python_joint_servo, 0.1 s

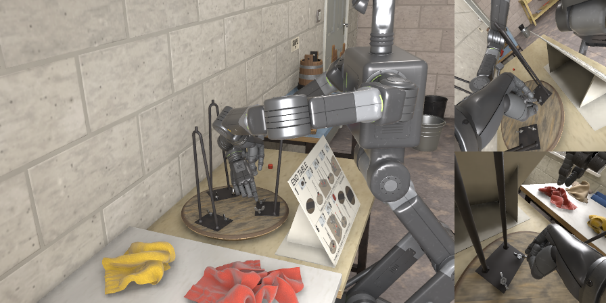R joints 48 29 -66 83 96 -72 -51, 370 -48 86, -31 2 -95, -10 99 5, 0, tips 21 45 80, 17 50 125, 6 44 74, -10 40 67, -22 38 60. L joints 96 34 -110 99 134 -56 -69, 362 47 234, -11 -3 -99, 44 90 -7, 7, tips 15 -31 124, 16 -63 125, 6 -43 74, -10 -40 66, -21 -40 60. Torso joints 333. Base. Camera 381 1360 818, 5 -93 -37, -100 -4 -4
right.servo_j([0.837, 0.503, -1.152, 1.445, 1.669, -1.262, -0.896])
right.gripper.move(0.000)
right.move_thumb(0.021, 0.045, 0.080)
right.move_index(0.017, 0.050, 0.125)
right.move_middle(0.006, 0.044, 0.074)
right.move_ring(-0.010, 0.040, 0.067)
right.move_little(-0.022, 0.038, 0.060)
left.servo_j([1.671, 0.589, -1.917, 1.730, 2.331, -0.969, -1.213])
left.gripper.move(0.007)
left.move_thumb(0.015, -0.031, 0.124)
left.move_index(0.016, -0.063, 0.125)
left.move_middle(0.006, -0.043, 0.074)
left.move_ring(-0.010, -0.040, 0.066)
left.move_little(-0.021, -0.040, 0.060)
torso.move(0.333)
base.move(0.000, 0.000, 0.000)

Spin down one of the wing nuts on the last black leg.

right.servo_j([0.717, 0.634, -1.068, 1.604, 1.683, -1.098, -0.957])
right.move_index(0.017, 0.049, 0.125)
right.move_middle(0.006, 0.043, 0.075)
right.move_little(-0.022, 0.038, 0.061)
left.servo_j([1.672, 0.589, -1.918, 1.731, 2.330, -0.968, -1.212])
left.move_thumb(0.015, -0.030, 0.124)
left.move_index(0.015, -0.063, 0.125)
